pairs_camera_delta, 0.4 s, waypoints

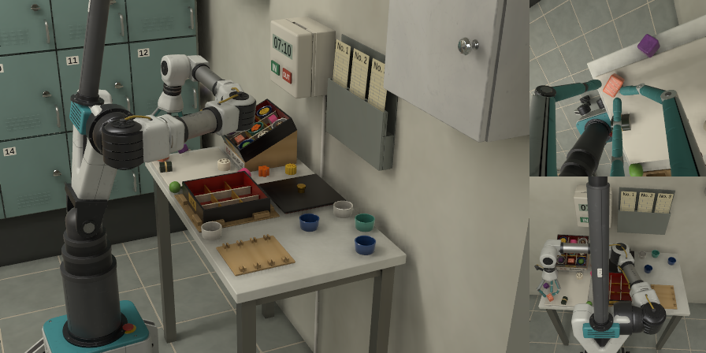R -333 -99 2527, -16 85 50, 87 36 -34, 28, tips 0 -38 199, 11 5 197, -10 5 198. Base. Camera 1047, 0 -90 -43

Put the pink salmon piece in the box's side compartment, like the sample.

position x=+0 y=+23 z=+11 grip=+1 thumb thumb_x=+0 thumb_y=+0 thumb_z=+0 index index_x=+0 index_y=+0 index_z=+0 middle middle_x=+0 middle_y=+0 middle_z=+0
